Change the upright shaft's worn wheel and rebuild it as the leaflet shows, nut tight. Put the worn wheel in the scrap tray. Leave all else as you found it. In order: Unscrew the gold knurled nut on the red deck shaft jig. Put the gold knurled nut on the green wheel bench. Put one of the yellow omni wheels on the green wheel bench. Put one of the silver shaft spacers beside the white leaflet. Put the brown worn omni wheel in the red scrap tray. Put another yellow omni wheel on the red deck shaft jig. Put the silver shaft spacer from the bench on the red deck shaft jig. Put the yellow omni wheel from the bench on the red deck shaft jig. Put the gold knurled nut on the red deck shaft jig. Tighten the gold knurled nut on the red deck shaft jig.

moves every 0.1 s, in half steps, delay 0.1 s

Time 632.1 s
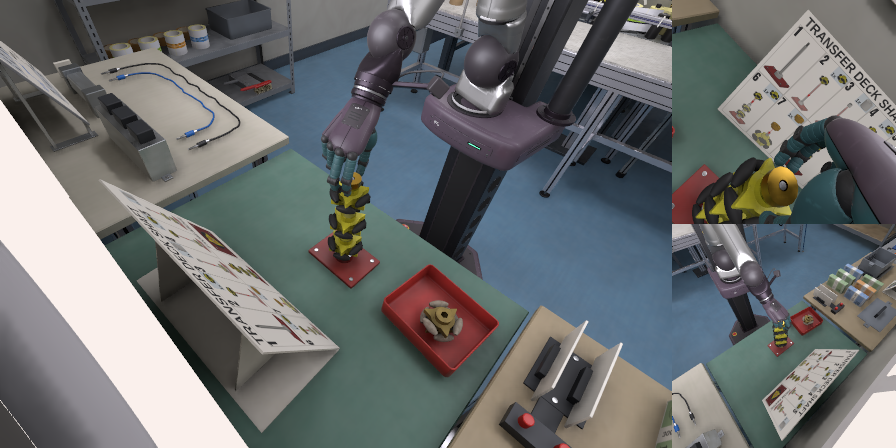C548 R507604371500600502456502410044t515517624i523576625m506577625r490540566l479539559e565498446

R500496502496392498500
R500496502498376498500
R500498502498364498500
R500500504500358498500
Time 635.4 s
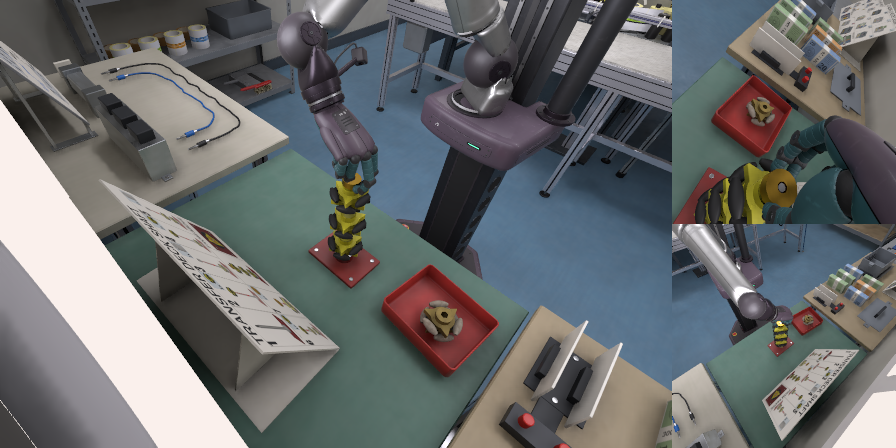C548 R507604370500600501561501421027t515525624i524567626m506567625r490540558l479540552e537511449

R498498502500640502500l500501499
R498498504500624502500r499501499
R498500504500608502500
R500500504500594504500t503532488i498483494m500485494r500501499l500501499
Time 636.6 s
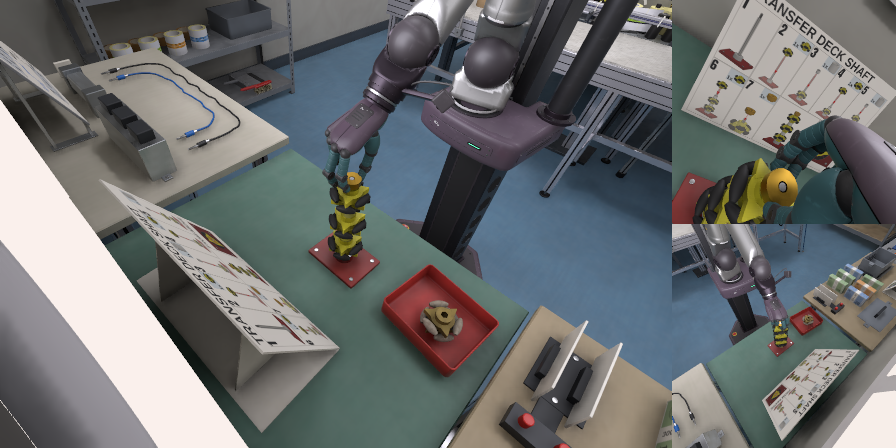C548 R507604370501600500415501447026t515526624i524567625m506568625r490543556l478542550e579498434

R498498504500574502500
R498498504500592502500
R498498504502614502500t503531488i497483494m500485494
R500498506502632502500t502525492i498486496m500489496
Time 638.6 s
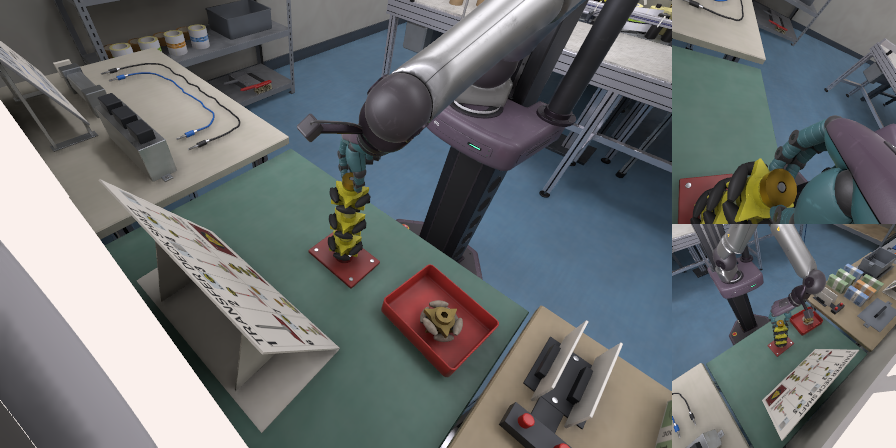C548 R507604371500600501484499599024t508527623i525565625m508566625r490543556l478542550e580520393

hold
R500498504498508500500
R500498504498522500500t518536484m498485494
R500498504500530500500
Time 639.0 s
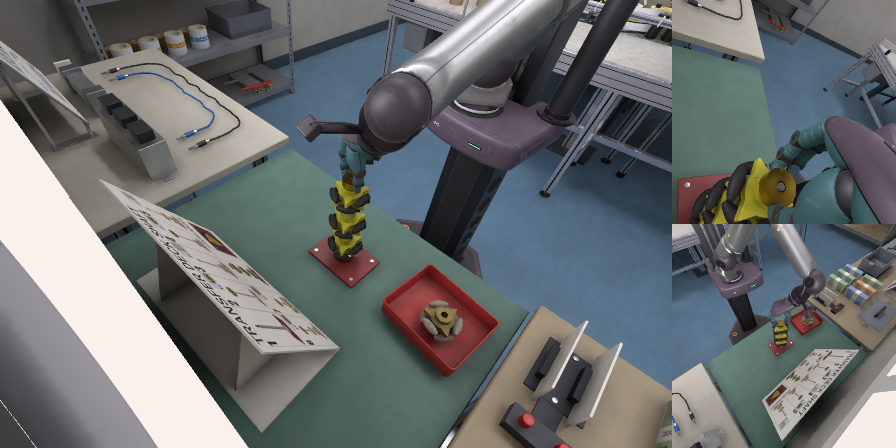C548 R507604371500600501484499599024t510526624i524566625m507566625r490543556l478542550e580520393

R498498502500526500500
hold
Rt520536484i497480493m499486494
hold
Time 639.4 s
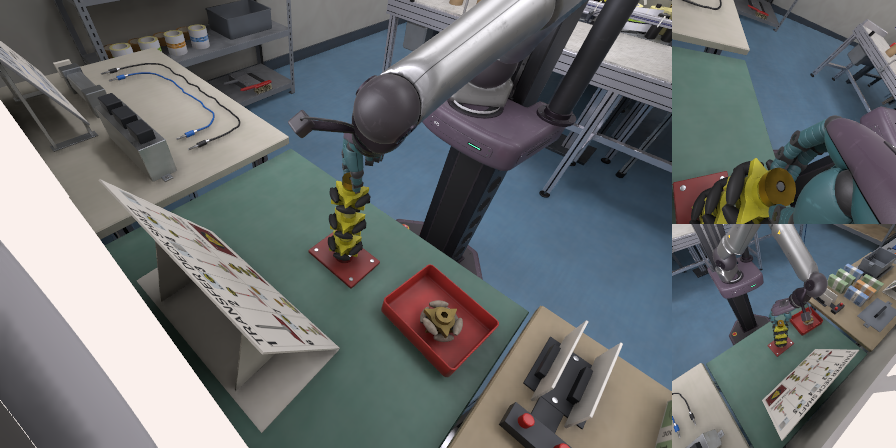C548 R507604371500600501496499600024t509527623i524566625m506566625r490543556l478542550e578522391

R498498504
R498498504498506502500t521536484i496479492
R498498504498518502500
R498498504500530502500
R498498504500530500500
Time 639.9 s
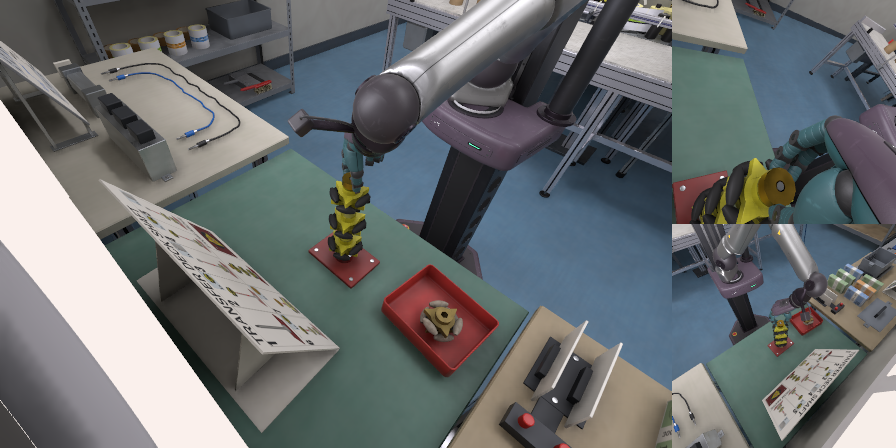C548 R507604371500600501500499600023t509527623i526566625m505565625r490543556l478542550e577523391

R496498504500522500500
Ri494478491m500488494
hold
Ri494477491m501490496
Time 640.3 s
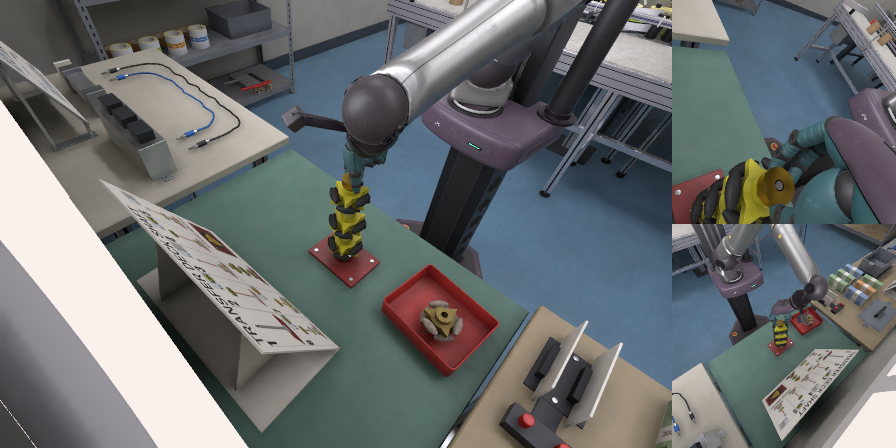C548 R507604371500600501510499599022t508528623i526566625m504564624r490543556l478542550e576524390

hold
Rt514520494i497487496m501494498
Rt501502500i500499500m499499500
Rt500498500i500502500m499502500
Rt501496500i500503500m499504500
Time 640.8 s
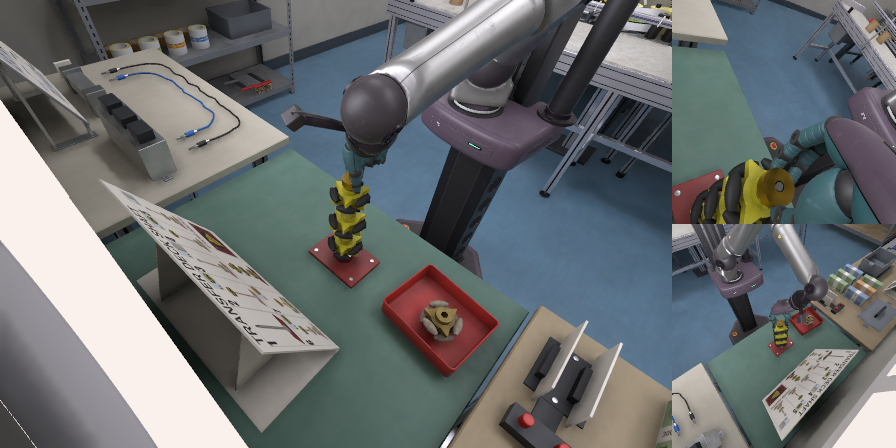C548 R507604371500600501511499599025t506526623i525568626m504564624r490543556l478542550e575524390

Rt504491500i500509500m500510500r500499502l500499501
Rt507478500i500520500m501524500r500498504l500499503
Rt508465499i500529500m502533500r500497504l501498506
Ri499527498m502530500r500499505l501499504
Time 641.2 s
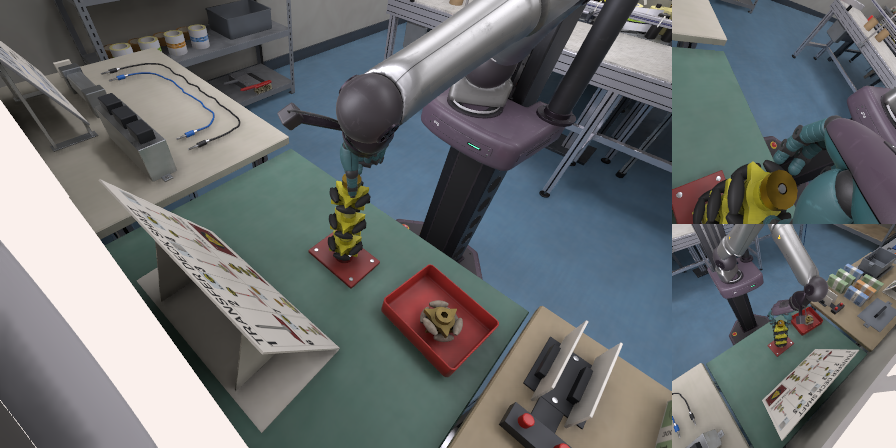C548 R506604371500600501512499599071t512503624i525589626m504589625r490541559l478541554e575524390

Rl501498504
Rt500496499i499507498r500500502l501498503
Rr500500502l500499503
Ri500501500r500500502
Rr500500502
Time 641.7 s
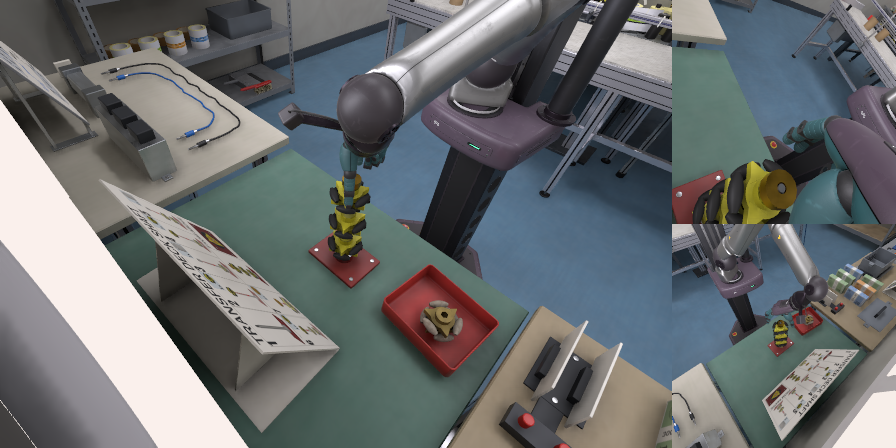C548 R507604371500600501512499599096t514488622i524606624m506606625r490540564l479539559e575524390

Rr500500502l500500501
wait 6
R500490502
R500470502
R506446504498498502500
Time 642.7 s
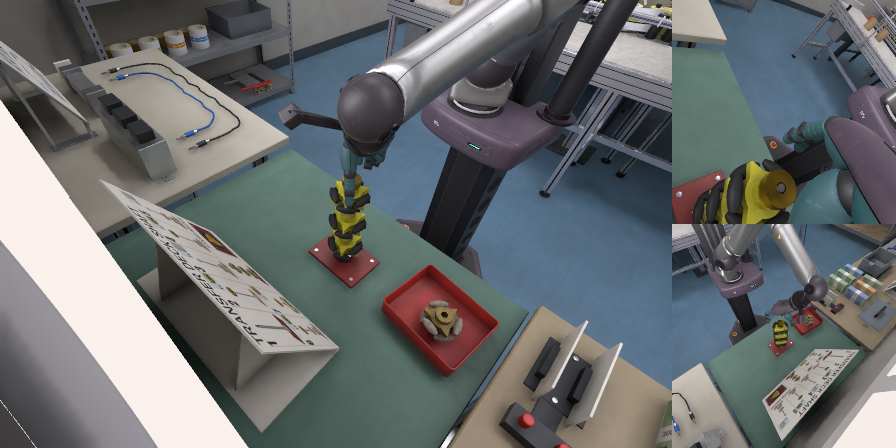C548 R507604371500600501512499599096t514488622i524606624m506606625r490540566l478539560e575524390

R518426509498494508500
R538422513498488516500
R557430518499482526500
R571444520499476532500
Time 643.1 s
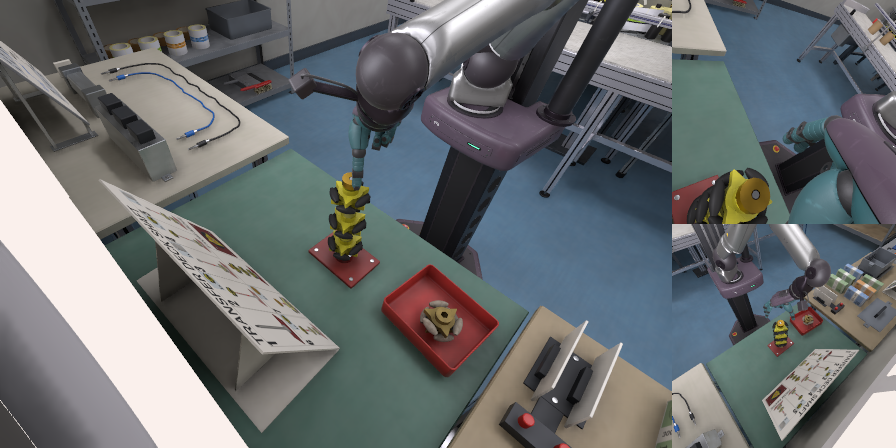C548 R510593372495600500508501600096t514488622i524606624m506606625r490540566l478539560e579519394

R577452522499474536500
R579456524497472538500e581438605
R581458525497472538500
R579458524497472538500
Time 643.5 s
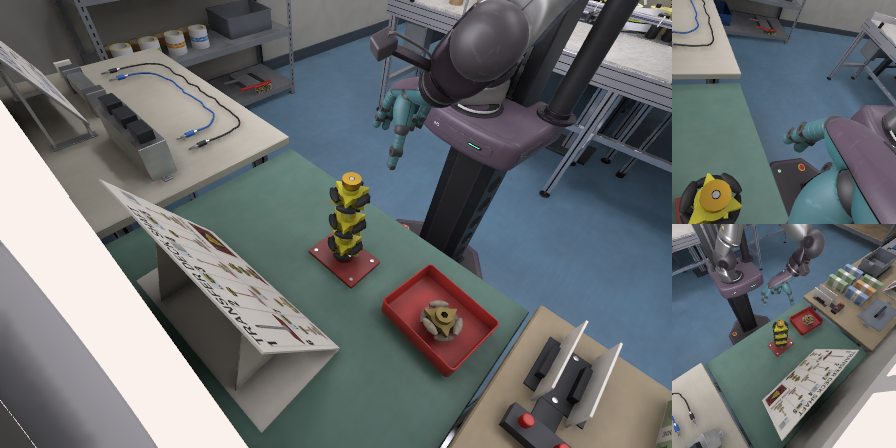C548 R522585375475597496493502600096t514488622i524606624m506606625r490540566l478539560e595508408

R577460524497474536500
R569464522499476532500
R557470520499482526500
R542478513499486520500
